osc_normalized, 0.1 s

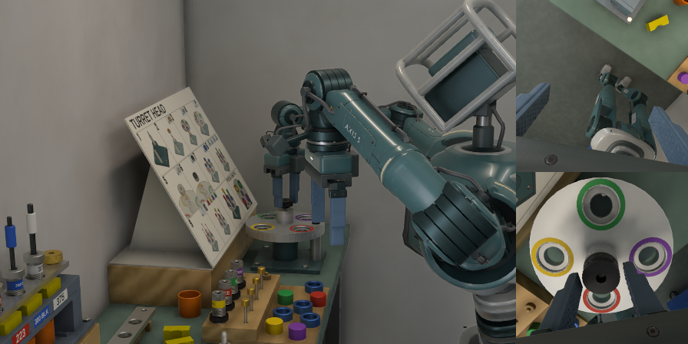R 451 -377 1139, 1 0 -100, -53 -85 0, 47. L 279 320 1293, -1 0 -100, 34 -94 0, 110. Base. Camera 152 1551 1670, 18 -96 -23, -98 -18 -1

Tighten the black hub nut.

[0.000, 0.000, 0.000, 0.003, 0.000, 0.015, 0.48, 0.000, 0.000, 0.000, 0.000, 0.000, 0.000, -1.00, 0.000, 0.000, 0.000]
